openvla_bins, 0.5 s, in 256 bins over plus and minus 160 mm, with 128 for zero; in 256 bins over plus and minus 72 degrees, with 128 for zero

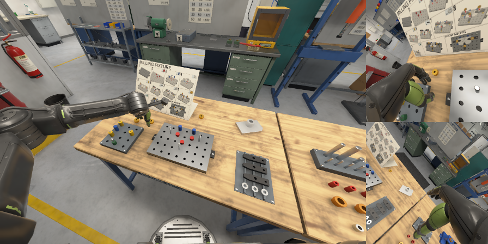R 464 -90 218, 0 69 72, -2 -72 69, 96, tips 15 -12 123, 21 106 124, 4 106 125, -13 107 122, -28 104 102. L -181 -2 651, -1 70 72, 33 68 -66, 28, tips 15 -25 124, 23 -68 125, 6 -68 125, -10 -40 66, -22 -39 60. Base. Head -1 46. Camera 572, 0 -69 -72

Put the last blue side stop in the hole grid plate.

128 128 128 128 128 128 255 128 128 128 128 128 128 128 128 128 128 128 128 128 128 128 31 123 133 128 112 110 74 128 128 128 128 128 128 128 128 128 128 128 128 128 128 128 128 128 128 128 128
